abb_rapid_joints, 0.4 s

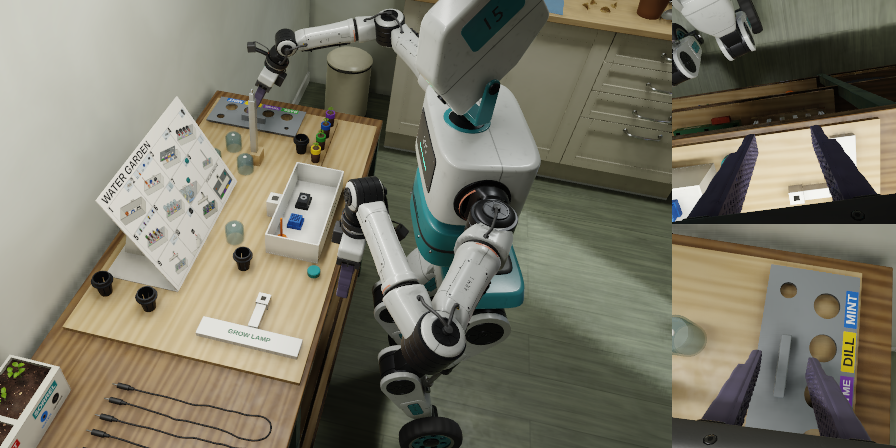R joints 106 68 -118 75 -90 56 -157, 579 -542 86, 39 -10 -91, -25 -97 0, 50. L joints 89 64 -71 136 -80 101 58, 321 233 170, 6 -2 -100, 25 97 0, 60. Torso joints 327. Base. Camera 425 1026 1148, -6 -70 -71, -100 3 6
T_ROB_R: MoveAbsJ [105.8,67.7,-118.2,74.9,-89.8,56.2,-157.0], vmax, fine, tool0;
T_ROB_R: g_MoveTo 50.4;
T_ROB_L: MoveAbsJ [89.4,63.8,-71.0,135.7,-79.7,101.0,58.3], vmax, fine, tool0;
T_ROB_L: g_MoveTo 60.0;
Set_torso [327.1];
Set_base [0.0,0.0,0.0];

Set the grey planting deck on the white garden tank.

T_ROB_R: MoveAbsJ [105.3,67.0,-118.2,73.8,-90.1,54.9,-156.7], vmax, fine, tool0;
T_ROB_L: MoveAbsJ [90.0,81.6,-66.7,135.1,-73.0,106.2,41.5], vmax, fine, tool0;
